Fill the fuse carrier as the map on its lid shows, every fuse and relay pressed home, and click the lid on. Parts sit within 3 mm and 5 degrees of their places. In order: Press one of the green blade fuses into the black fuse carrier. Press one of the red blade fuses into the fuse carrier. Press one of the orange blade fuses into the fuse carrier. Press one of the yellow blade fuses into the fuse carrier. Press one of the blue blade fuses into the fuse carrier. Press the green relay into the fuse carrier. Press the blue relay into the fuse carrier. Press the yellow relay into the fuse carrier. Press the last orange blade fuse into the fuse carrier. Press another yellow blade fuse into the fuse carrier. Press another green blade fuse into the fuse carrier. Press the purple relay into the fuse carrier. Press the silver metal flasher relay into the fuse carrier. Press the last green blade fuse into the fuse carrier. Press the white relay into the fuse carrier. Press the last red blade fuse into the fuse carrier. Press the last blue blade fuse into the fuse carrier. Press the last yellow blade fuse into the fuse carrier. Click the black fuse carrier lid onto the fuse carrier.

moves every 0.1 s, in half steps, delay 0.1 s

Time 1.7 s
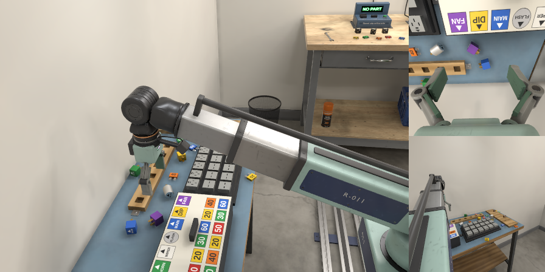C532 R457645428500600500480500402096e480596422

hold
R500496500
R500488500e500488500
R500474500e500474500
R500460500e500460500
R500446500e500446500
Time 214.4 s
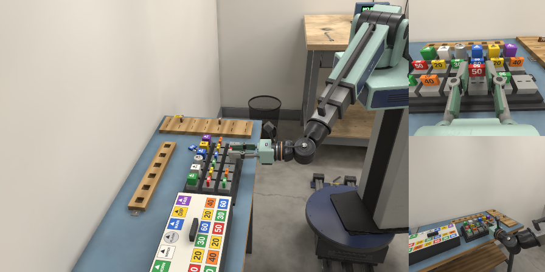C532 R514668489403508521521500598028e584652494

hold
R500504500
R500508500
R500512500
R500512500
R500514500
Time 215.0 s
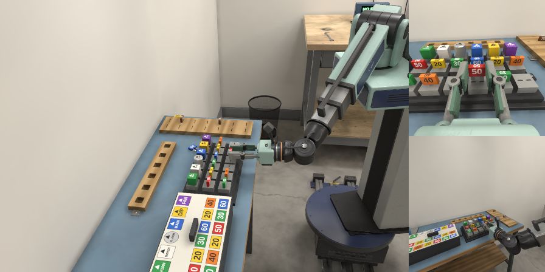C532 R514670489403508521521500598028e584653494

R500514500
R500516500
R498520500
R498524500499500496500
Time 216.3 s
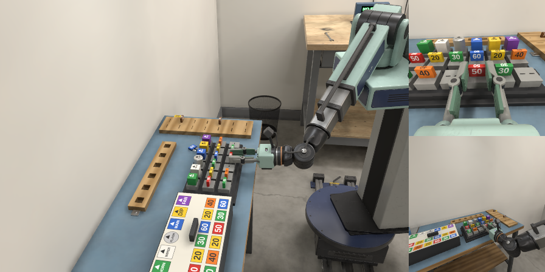C532 R514673489402508520520500598028e584656494

R500498500
hold
hold
R500496500500500500500
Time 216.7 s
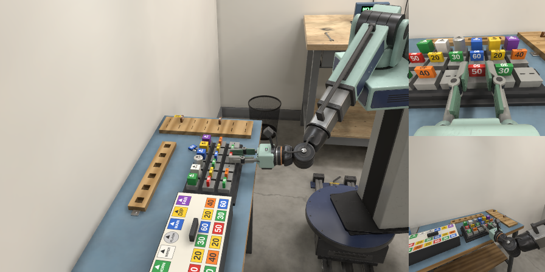C532 R514673489402509520520500598028e584656494

hold
R500498500500500500510
R500500500500500502505
R500492500
R500480500500500500500
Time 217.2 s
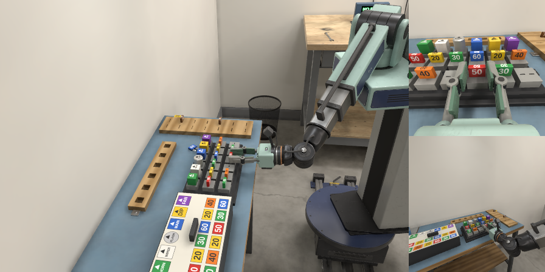C532 R514673489402508520520500598033e584656494

R495456505497500495500
R487428513491500486500
R473412529480502471505
R459412544472504454500
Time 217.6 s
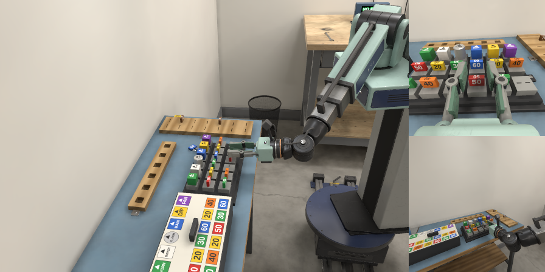C532 R512666490403513520521502598033e583650495

R448424554462504444500
R443440559459506437500
R439456558457508437500
R439468558458512435500
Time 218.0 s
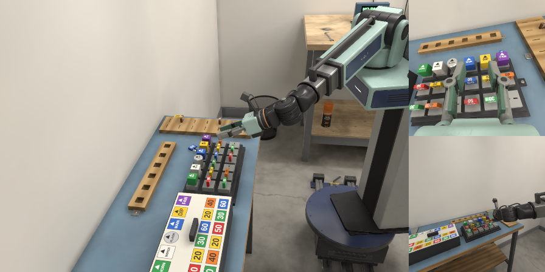C532 R503653500415550517528515595038e571619505

R437482559458514433500
R437492559461516431500
R437502559463518430500
R439512558465520428500
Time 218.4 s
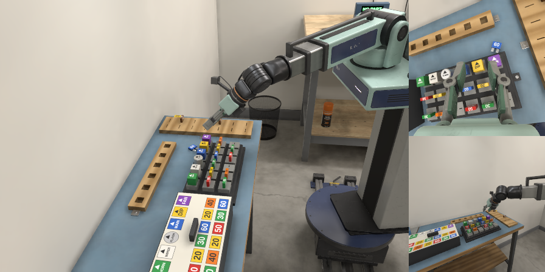C532 R493651510441580510543521588038e549604516

R439524558469522429500
R437536559472524428500
R439556558475524431500
R442576556479524433500
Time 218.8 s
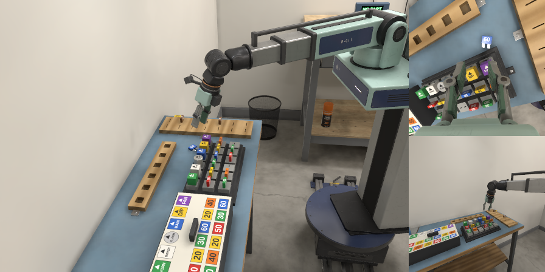C532 R484655518472596502559516579038e527599524

R452592548485520443500
R463600536490516456500
R476590523494510472500
R489572512
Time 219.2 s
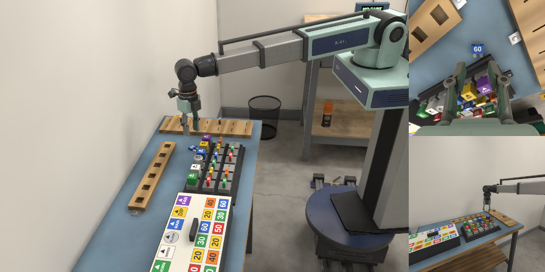C532 R476669525502600494570502571038e501608534

R497548505499502494500
hold
hold
hold
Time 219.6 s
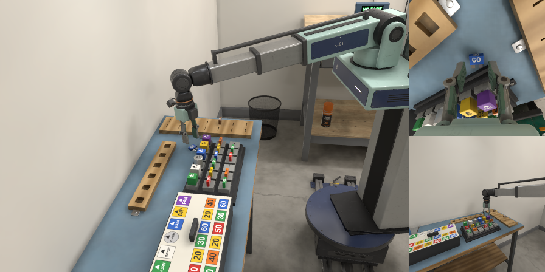C532 R475677527507600494571500570038e496617535

hold
R500506500
R498514500500498500500
R498526500
R498536500500496502500
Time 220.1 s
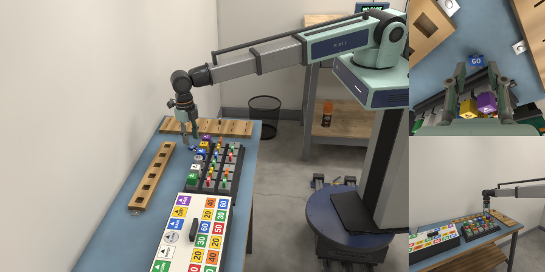C532 R475678527507600494571500571038e495619535

R498536500
R500532500
R500524500
R500518500
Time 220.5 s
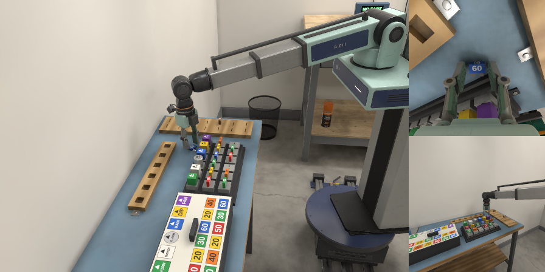C532 R475684526506600494570500572038e496623535

hold
R500504500500500500462
hold
hold
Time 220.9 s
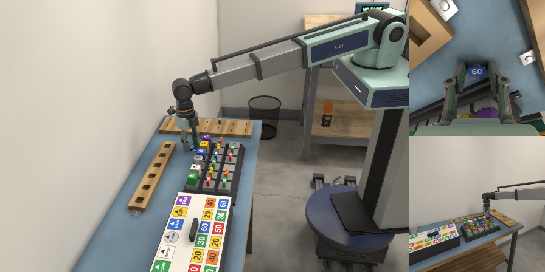C532 R475685526506600494570500572030e496624535

hold
R500498500
R500486500
R500466498
